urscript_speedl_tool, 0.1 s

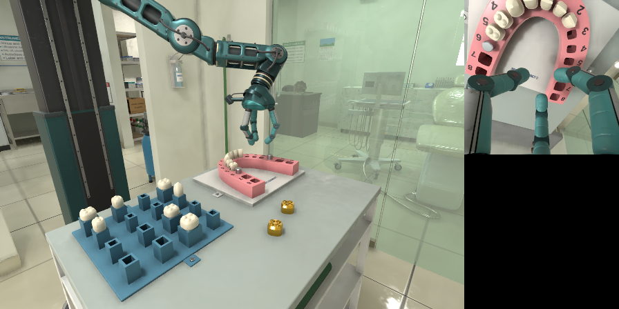R 77 197 727, 2 100 -2, 76 0 65, 38, tips 0 -27 152, 24 14 152, -24 14 153. Base. Camera 321, -1 32 95, 100 2 0

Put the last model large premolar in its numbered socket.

speedl(in_tool([-0.158, -0.054, 0.002, -0.28, -0.11, 1.80]), a=5)
rq_move(189)
set_thumb([0.000, 0.000, 0.000])
set_index([0.000, 0.000, 0.000])
set_middle([0.000, 0.000, 0.000])
set_base([0.000, 0.000, 0.00])
